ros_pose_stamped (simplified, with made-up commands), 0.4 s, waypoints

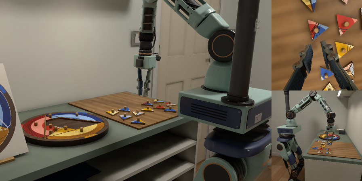R 525 -157 82, 1 1 -100, -100 -5 -1, 24. Base. Camera -410 918 410, 66 -72 -22, -73 -68 4
pose: {position: {x: 0.5254, y: -0.1568, z: 0.0818}, orientation: {x: -0.724, y: 0.689, z: 0.000, w: 0.007}}
gripper: {position: 0.0236}
base: {forward: 0.0000, left: 0.0000, turn_left: 0.000}

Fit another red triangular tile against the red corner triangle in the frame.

pose: {position: {x: 0.5192, y: -0.1901, z: 0.0719}, orientation: {x: -0.721, y: 0.693, z: -0.003, w: 0.003}}
base: {forward: 0.0000, left: 0.0003, turn_left: 0.000}
